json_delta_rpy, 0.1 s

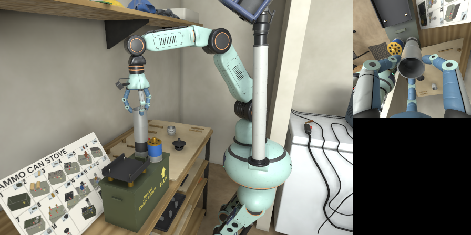R 397 363 384, -1 0 -100, 71 -70 -1, 52, tips 0 -35 147, 28 16 146, -31 17 147. Base. Camera -66 1107 659, 35 -87 -34, -93 -37 0

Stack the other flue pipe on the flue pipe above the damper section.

{"arm": {"position": {"x": 0.2, "y": 0.1, "z": -0.6}, "grip": 0.26, "middle": {"middle_x": 0.8, "middle_y": -1.2, "middle_z": -0.5}}}
